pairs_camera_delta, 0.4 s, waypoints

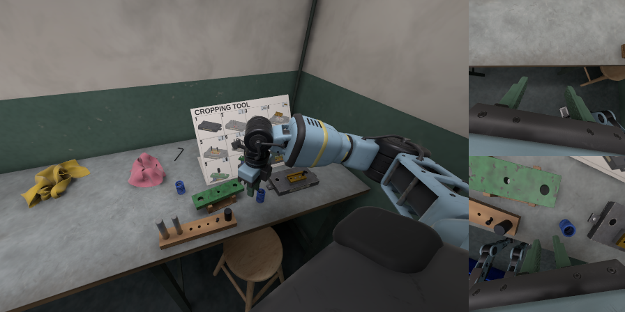R 61 108 574, 0 77 63, 60 -51 62, 22. L -469 283 287, -5 40 92, 99 -6 8, 68. Base. Head -32 39. Camera 547, 0 -78 -63

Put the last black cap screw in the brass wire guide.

R: position x=-111 y=+48 z=-43 rotation rx=+0.2 ry=-14.7 rz=-11.3 | L: position x=+0 y=+0 z=+0 rotation rx=+0.1 ry=+0.0 rz=+0.0 | base forward=+0 left=+0 turn_left=+0.0
